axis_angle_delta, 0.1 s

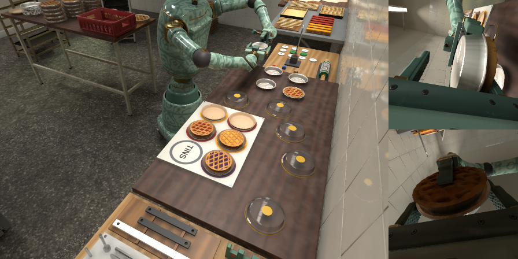R 544 3 186, 0 100 8, -100 1 -1, 106. L 548 -1 199, 0 -100 -1, 1 1 -100, 85. Base. Camera 845 -1463 790, -34 67 -66, 89 45 0

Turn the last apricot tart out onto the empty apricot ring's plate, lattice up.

right position: 0.0 0.0 1.9; rotation: -0.92 -0.39 0.00 0.5; gripper: 10.5
left position: 0.0 0.0 0.0; rotation: -0.24 -0.94 0.24 0.2; gripper: 8.5
base: 0.0 0.0 0.0
